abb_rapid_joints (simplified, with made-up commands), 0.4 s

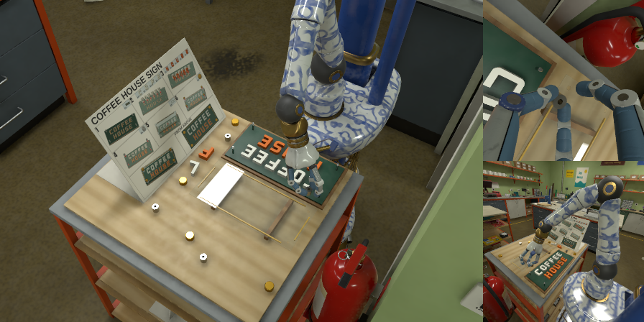R joints 36 13 47 124 27 34 -19, 453 151 93, 18 44 -88, 97 7 23, 23, tips 0 -16 147, 23 13 146, -14 9 148. Torso joints 484. Base. Camera 1220 398 1209, -53 -33 -79, -54 84 1
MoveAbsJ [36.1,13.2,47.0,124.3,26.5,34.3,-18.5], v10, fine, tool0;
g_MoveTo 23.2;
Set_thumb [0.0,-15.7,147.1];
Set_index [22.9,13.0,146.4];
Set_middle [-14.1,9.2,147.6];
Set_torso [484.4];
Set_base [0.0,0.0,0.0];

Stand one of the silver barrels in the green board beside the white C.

MoveAbsJ [40.8,10.6,52.5,129.8,34.5,35.0,-31.0], v150, fine, tool0;
g_MoveTo 8.2;
Set_thumb [0.0,-8.3,144.5];
Set_index [23.1,13.1,146.4];
Set_middle [-7.3,-1.5,142.4];
Set_base [0.0,0.2,0.0];
